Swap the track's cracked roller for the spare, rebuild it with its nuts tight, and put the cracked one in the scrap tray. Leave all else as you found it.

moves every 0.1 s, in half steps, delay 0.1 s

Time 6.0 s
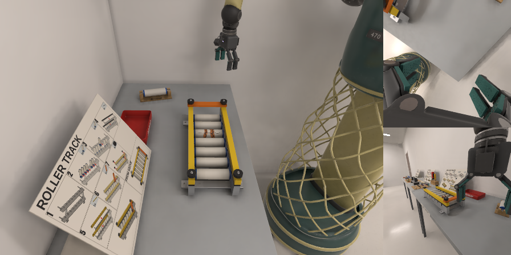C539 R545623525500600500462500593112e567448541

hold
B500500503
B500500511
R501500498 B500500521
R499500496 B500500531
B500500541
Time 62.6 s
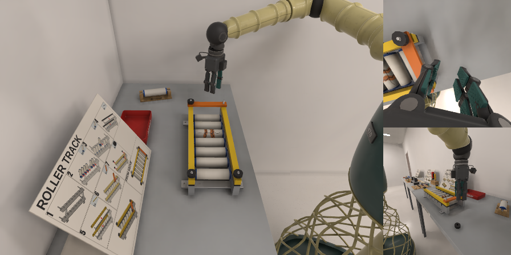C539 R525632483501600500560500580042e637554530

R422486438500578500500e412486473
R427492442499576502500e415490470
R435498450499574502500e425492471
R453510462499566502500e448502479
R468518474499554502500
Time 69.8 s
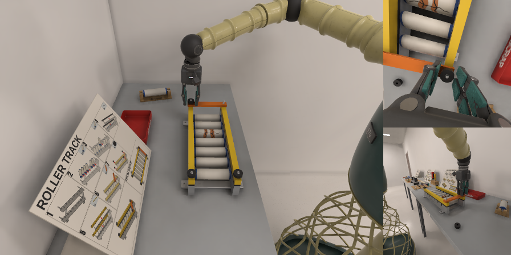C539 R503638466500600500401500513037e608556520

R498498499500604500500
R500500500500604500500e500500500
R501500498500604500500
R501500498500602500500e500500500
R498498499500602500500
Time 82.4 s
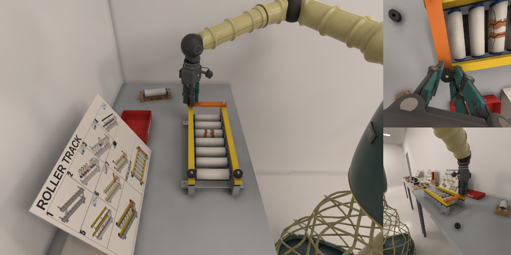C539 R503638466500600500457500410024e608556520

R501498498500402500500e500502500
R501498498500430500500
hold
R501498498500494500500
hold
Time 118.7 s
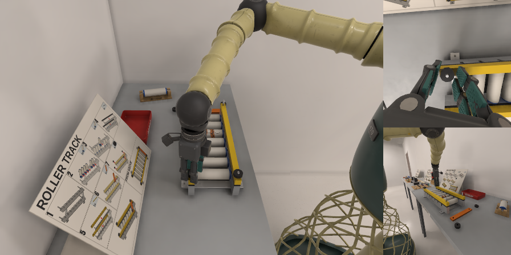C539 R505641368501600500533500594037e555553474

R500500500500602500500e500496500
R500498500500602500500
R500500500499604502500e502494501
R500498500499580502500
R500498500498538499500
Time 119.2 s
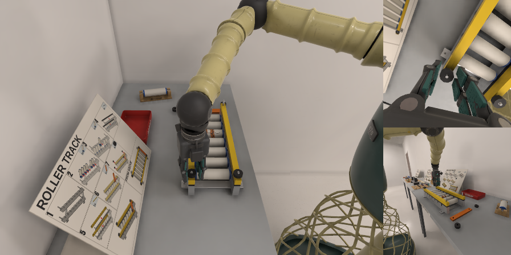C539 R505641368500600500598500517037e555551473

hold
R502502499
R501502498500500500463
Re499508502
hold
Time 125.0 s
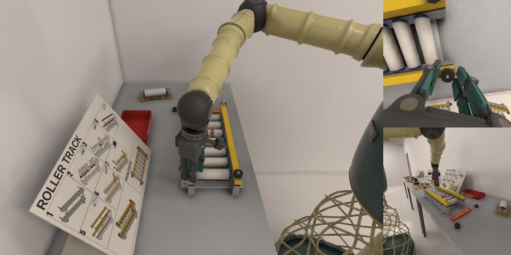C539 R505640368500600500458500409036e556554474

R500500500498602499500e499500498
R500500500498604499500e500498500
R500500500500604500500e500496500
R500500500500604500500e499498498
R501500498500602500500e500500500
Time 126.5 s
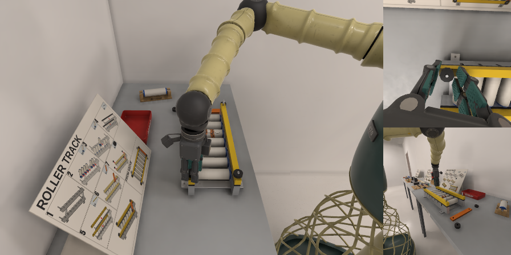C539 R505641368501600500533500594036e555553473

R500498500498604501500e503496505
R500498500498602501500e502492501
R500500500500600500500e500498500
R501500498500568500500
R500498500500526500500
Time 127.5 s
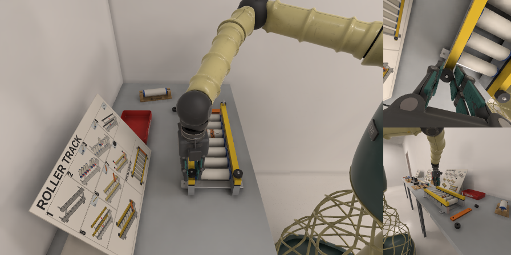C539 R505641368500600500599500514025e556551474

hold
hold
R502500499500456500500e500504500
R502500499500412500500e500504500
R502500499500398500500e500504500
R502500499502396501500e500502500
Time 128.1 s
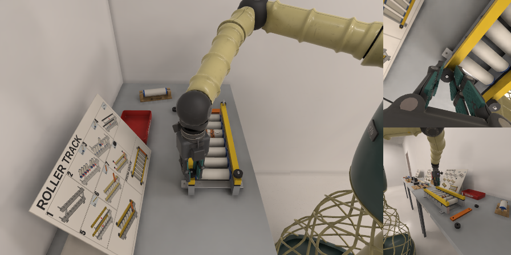C539 R505640368500600499590500544025e556552474

R502500499502396501500e499502498
R502500499502396499500e498508499
R502500499502396499500
R502500499502394499500e499498498
R502500499502396499500e500504500
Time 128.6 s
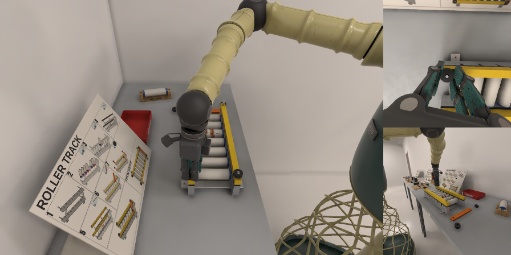C539 R505640368500600500524500597024e556552474

R502500501502396501500e499504498
R502500501502394501500e499500498
R502500501502396501500e499500498
R502500501504396501500e499500498
R502500501504396501500e499500498
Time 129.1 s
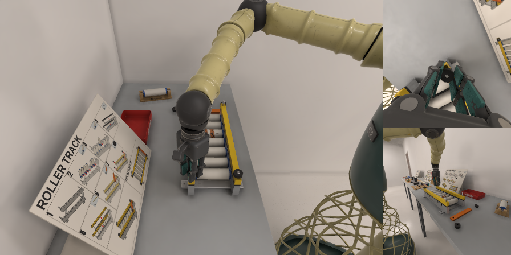C539 R505640368501600499426501567024e556554474

R502500501502398501500e500500500
R502500501502396501500e501498502
R502500501501396502500e501500502
R502500501501396502500e501500502
R502500501501396502500e500500500
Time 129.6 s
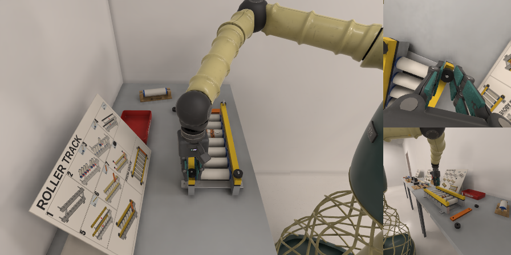C539 R505640368500600500401500486024e556554474

R502500501501396502500e501502502
R502500501501396502500e501504502
R502500501502396501500e501500502
R502500501500398500500e501502502
R502500501500396500500e501502502
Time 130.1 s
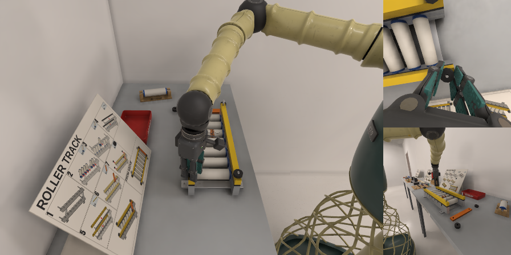C539 R505640368500600500465500406024e556554474

R502500501502396501500e500502500
R502500501502398501500e500502500
R502500501502396501500e500502500
R502500501502402501500
R502500499502440501500e500498500
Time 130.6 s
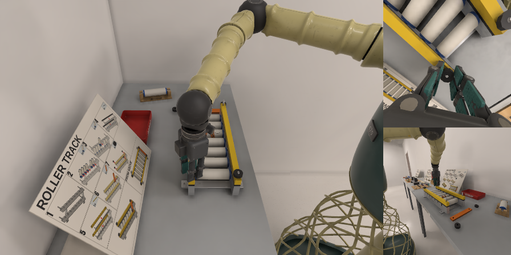C539 R505640368500600499558499419024e556555475

R502500499502480501500
hold
hold
R502500499502500501512
hold
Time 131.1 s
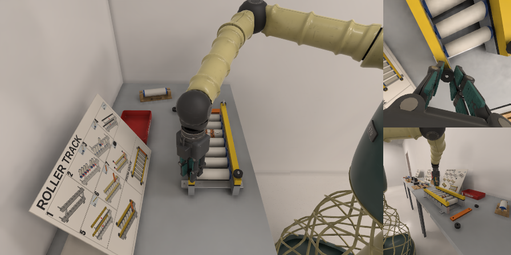C539 R505640368500600499578499437024e556555475

hold
hold
R500500500500522500500
R500500500499562502500e501500502
R500498500499590502500e501500502
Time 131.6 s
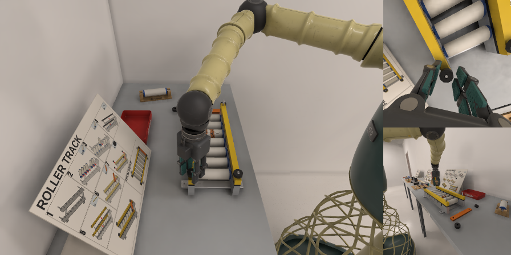C539 R505640368500600500574500432037e556555474

R500500500498598499500e500500500
R500500500498598499500e500500500
R500500500500598500500e500498500
R500500500500600500500e499498498
R501500498500602500500e500496500
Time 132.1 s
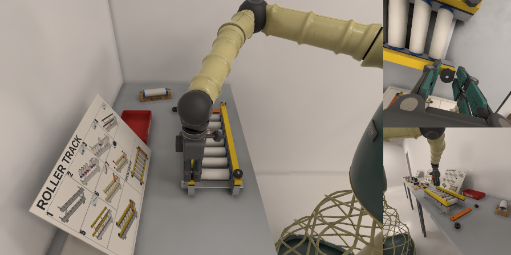C539 R505640368500600500493500400037e556555474

R501500498500602500500e500496500
R500500500500604500500e500498500
R500498500500604500500e500498500
R500500500500604500500e500498500
R501500498499602502500e500498500
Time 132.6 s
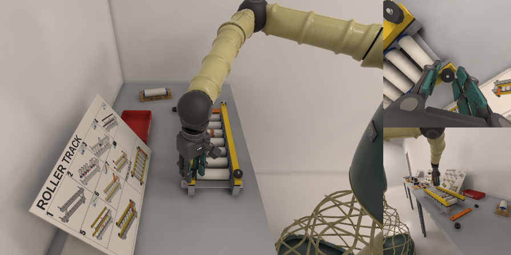C539 R505640368500600501419500441037e556554474

R501500498499604502500e500498500
R500500500498604499500e500498500
R500500500498604499500e500498500
R500500500500602500500e500498500
R501500498500602500500e499498498
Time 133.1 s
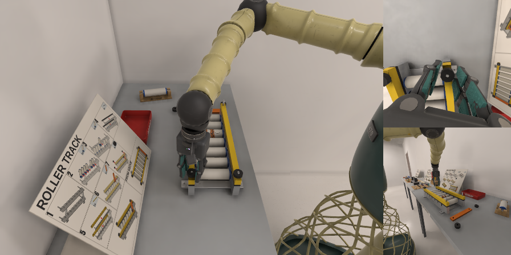C539 R505640368500600500406500535037e556553474

R501500498498604499500e500496500
R500500500498604499500e500498500
R500500500500602500500e500498500
R500500500500604500500e500500500
R500498500500604500500e500498500
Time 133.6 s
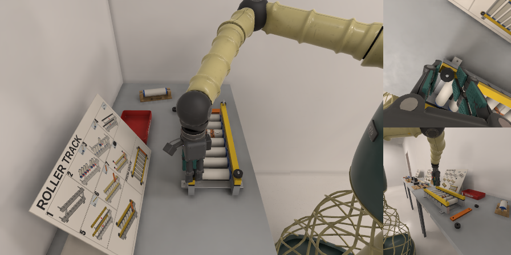C539 R505640368501600500477500597037e555553474

R500498500498604499500e501498502
R501500498498602499500e501498502
R500500500500602500500e500498500
R500500500500602500500
R501500498500604500500e500496500
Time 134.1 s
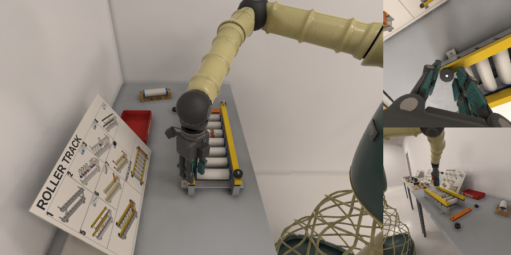C539 R505640368501600500568500574037e556552474

R501498498500590500500
R500500500499552502500
hold
R500500500500502500500
R500498500500500500463
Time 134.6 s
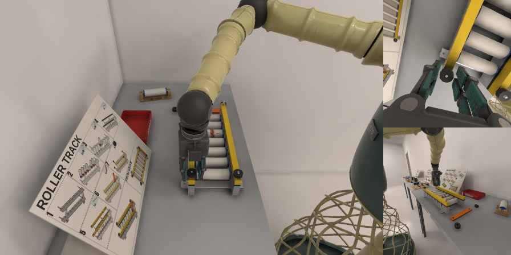C539 R505640368500600500599500510037e556550473

hold
hold
hold
hold
hold
R502500499501456498500e501508502
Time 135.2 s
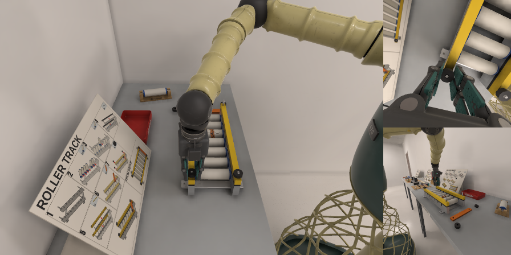C539 R505640368500600500599500510025e556550473

R502500499501412498500e500510500
R502500499501396498500e499510502
R502500499502396499500e498506499
R502500499502396499500e499502498
R502500499502394499500e499502498
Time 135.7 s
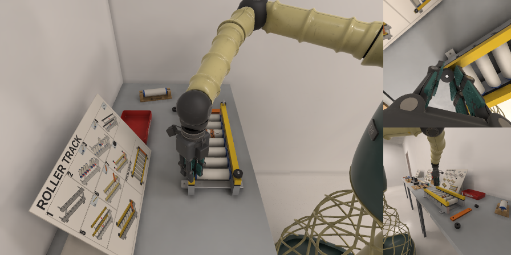C539 R505640368500600499569500572024e556552474

R502500499502394499500e498506499
R502500499502394499500
R502500499502396499500e499498498
R502500501502394501500e500506500
R502500501502394501500e499502498
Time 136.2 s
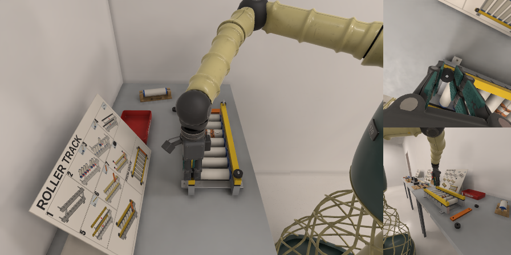C539 R505640368500600499478501598024e556553474

R502500501504396501500e499498498
R502500499504396501500e499500498
R502500501502396501500e500500500
R502500501502396501500e500500500
R502500501502396501500e500500500
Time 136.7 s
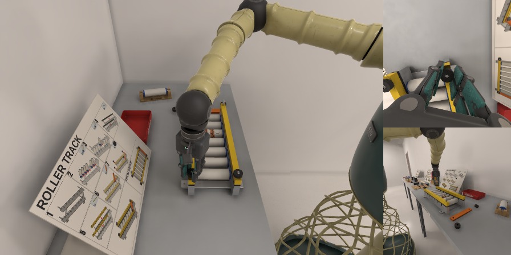C539 R505640368501600500407501536024e556554474

R502500501501396502500e500500500
R502500501501394502500e500500500
R502500501501394502500e500502500
R502500501501396502500e501504502
R502500501501398502500e501504502
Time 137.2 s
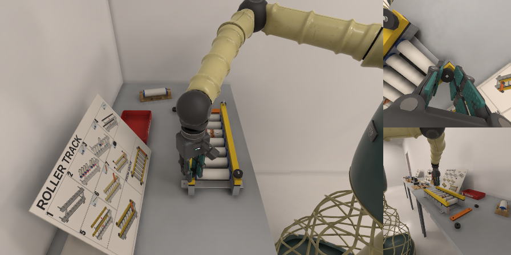C539 R505640368500600500414500450024e556554474

R502500501502396501500e501500502
R502500501502398501500e501502502
R502500501502400501500e501502502
R502500501502400501500e500500500
R502500501502400501500e500500500
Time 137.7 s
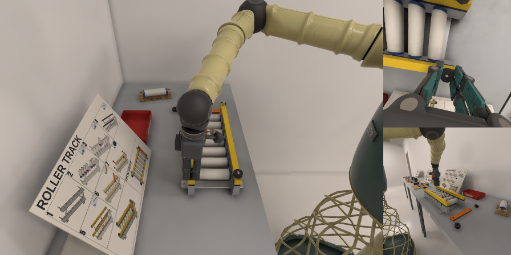C539 R505640368500600500501500400024e556555475

R502500501502402501500e500500500
R502500501502402501500e500500500
R502500501502430501500
R502500499502470501500
hold
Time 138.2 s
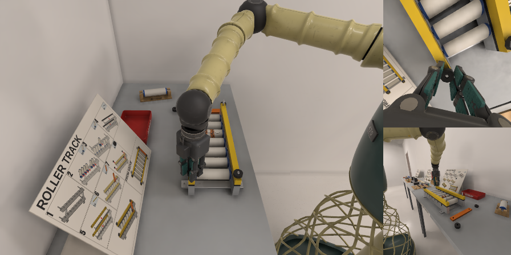C539 R505640368500600499576499435024e556555475

hold
R502500499502502501512
hold
hold
hold
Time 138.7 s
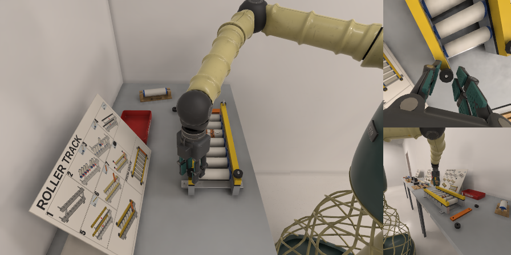C539 R505640368500600500578500437037e556555474

R500500500500512500500
R500500500500548500500e501502502
R500498500499582502500e500506500
R500500500499598502500
R500500500498600499500e500498500
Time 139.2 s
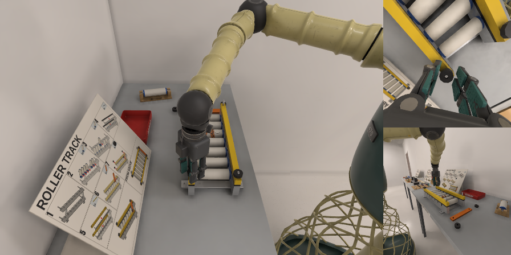C539 R505640368500600500552500415037e556555474

R500500500498598499500e500502500
R500500500500598500500e500500500
R500498500500600500500e499498498
R501498498500602500500e500498500
R501500498500604500500e500496500
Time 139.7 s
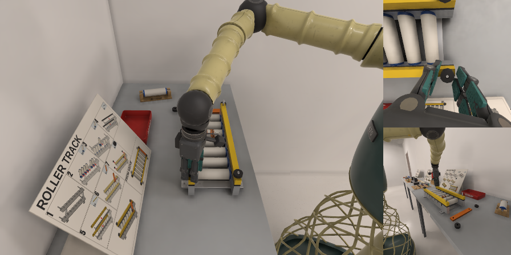C539 R505640368500600500462500408037e556554474

R500502500500604500500e500498500
R500500500500602500500e500496500
R500500500500602500500e500498500
R501498498499604502500e500498500
R501500498499604502500e500498500
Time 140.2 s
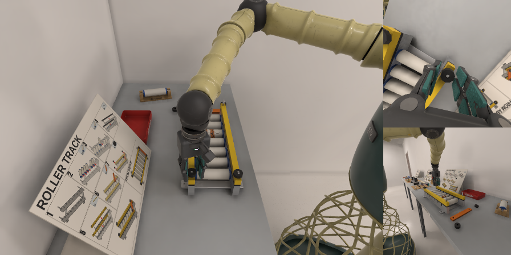C539 R505640368500600501402500480037e556554474

R500500500498604499500e500498500
R500500500498602499500e500498500
R500500500500604500500e500498500
R501500498500604500500e499498498
R501500498498602499500e500496500
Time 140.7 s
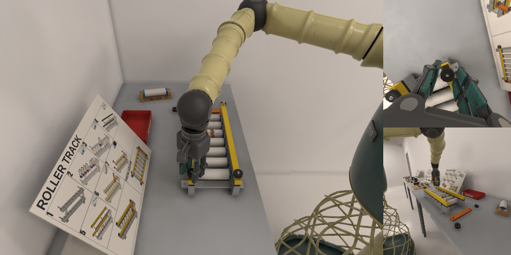C539 R505640368500600501429500571037e556553474

R500500500498602499500e500498500
R500500500500604500500e500498500
R500500500500604500500e500498500
R500500500498604499500e500500500
R500498500498604499500e501498502
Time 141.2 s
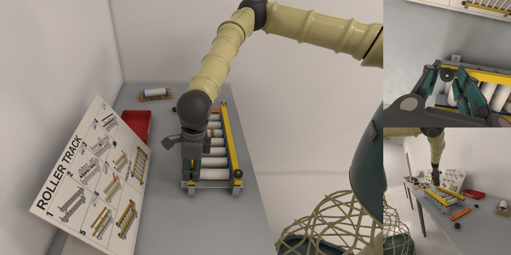C539 R505640368501600500519500598037e555552474

R500500500500604500500e500498500
R501500498500602500500
R501500498500602500500e500496500
R500498500500598500500
R500500500500564500500e501500502
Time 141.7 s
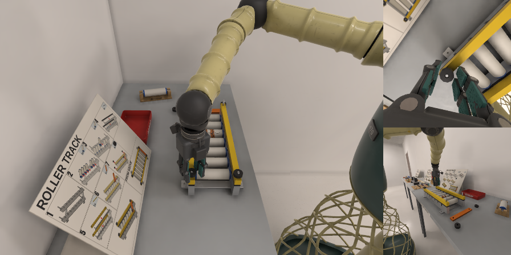C539 R505640368501600500588500547037e555551473

R500498500499524502500
hold
R500498500500500500463
hold
hold
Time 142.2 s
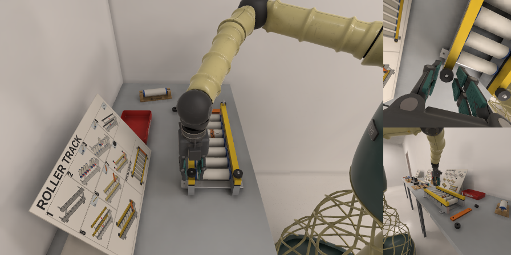C539 R505640368500600500599500511037e556551474

hold
hold
hold
R502500499500458500500
R502500499500418500500e500504500
R502500499501404498500e500508500
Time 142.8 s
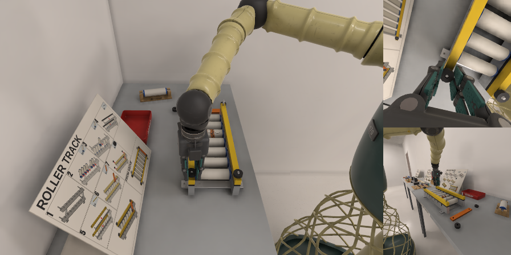C539 R505640368500600499597500522025e556551474

R502500499501400498500e500504500
R502500499502400501500e499502498
R502500499502402501500e498508499
R502500499502402499500e498506499
R502500499502400499500e499500498
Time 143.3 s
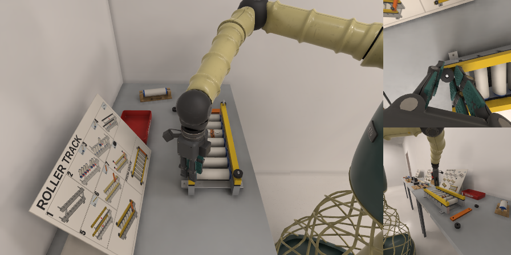C539 R505640368500600500542500591024e556552474

R502500499502400501500e499502498
R502500501502402501500e499500498
R502500501502402499500e499500498
R502500501502402501500e499502498
R502500501502402501500e499500498
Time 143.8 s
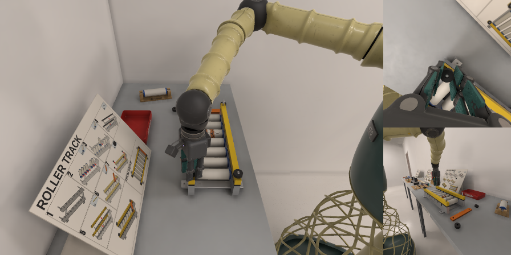C539 R505640368500600500460501592024e556553474

R502500501504402501500e498504499
R502500501504402501500
R502500501502402501500e500498500
R502500501502402501500e501506502
R502500501502400501500
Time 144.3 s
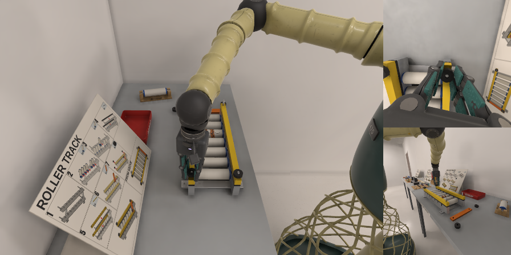C539 R505640368500600500401500514024e556554474

R502500501501400502500e500500500
R502500501501402502500e501508502
R502500501502402501500
R502500501502402501500e501502502
R502500501501402502500
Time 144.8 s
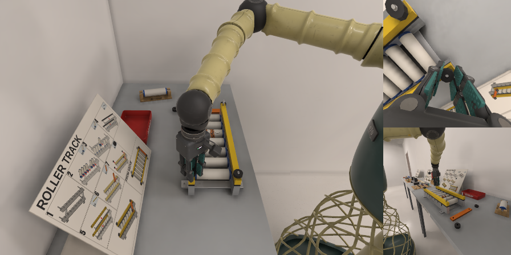C539 R505640368500600500429500429024e556554474

R500500500500402500500e501502502
R500500500501402498500e501504502
R500500500500410500500e501504502
R500494500500444500500
R500490500500480500500
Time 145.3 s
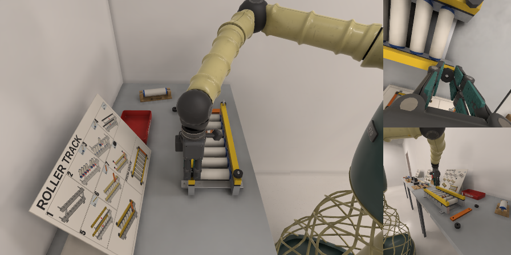C539 R505640368500600499512499401024e556555475

R501492498
hold
hold
R500474500e503488503
R501448498500506500500e504476501
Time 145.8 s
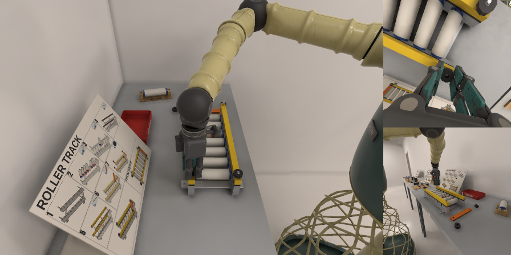C539 R505638368500600499521499402024e556553475

R496442486500530500500e497468489
R486456469500558500500e485476473
R476480452500576500500e473484455
R473502442500586500500e466494443
R473518442500590500500e467502441
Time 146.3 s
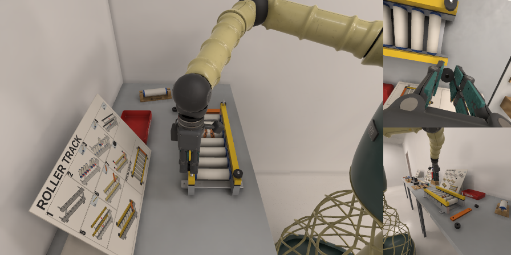C539 R502627362500600500483500401024e554547469

R473526447499590502500e470510446
R478540454499590502500e474520453
R482550460499590502500e476522454
R486560469498590501500e481526464
R490560476498588501500e485528471
